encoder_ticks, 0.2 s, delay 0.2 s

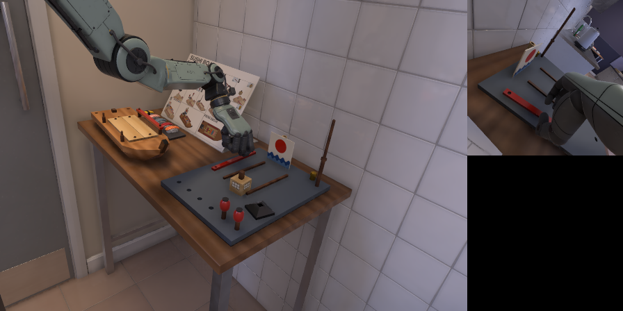R joints -33 32 48 -37 -87 103, 634 211 888, 0 0 -100, 41 -91 0, 11, tips 22 35 129, 24 78 131, 8 53 90, -13 48 79. Torso joints 820. Base. Camera 230 -644 1372, 37 80 -46, 92 -37 10
1673,2414,2597,1631,1053,3217,11,22,35,129,24,78,131,8,53,90,-13,48,79,820,0,0,2048

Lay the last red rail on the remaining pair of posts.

1673,2427,2546,1629,1084,3240,10,22,35,129,23,77,131,8,53,90,-13,49,79,820,0,0,2048
